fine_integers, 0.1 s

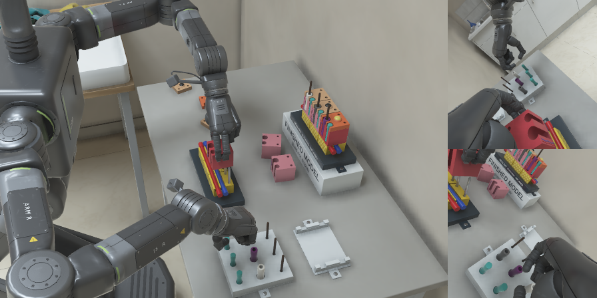R 443 -282 119, 1 0 -100, 85 53 1, 11, tips 17 28 106, 18 65 108, 7 44 74, -10 40 66, -21 39 60. L 425 -27 174, 1 0 -100, -20 98 -1, 51, tips 15 -14 124, 23 -80 125, 7 -80 125, -10 -43 56, -22 -42 51. Base. Camera 381 -965 1037, 5 73 -68, 100 -7 -1
44282,-28230,11863,15195,27464,95,1119,1742,2848,10642,1754,6549,10775,658,4384,7386,-974,4049,6597,-2095,3937,5980,42526,-2724,17395,-3139,31180,-83,5091,1521,-1393,12423,2330,-7984,12507,675,-7985,12504,-1042,-4298,5569,-2217,-4195,5118,0,0,0

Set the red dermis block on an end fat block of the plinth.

44282,-28268,11853,15201,27460,88,1075,1737,2785,10629,1717,6594,10763,657,4390,7399,-978,4056,6579,-2057,3901,5941,42633,-2612,16790,-3138,31174,70,3636,1613,-3178,12134,2250,-7054,12399,650,-7039,12306,-1016,-4242,5582,-2179,-4195,5130,-3,2,1
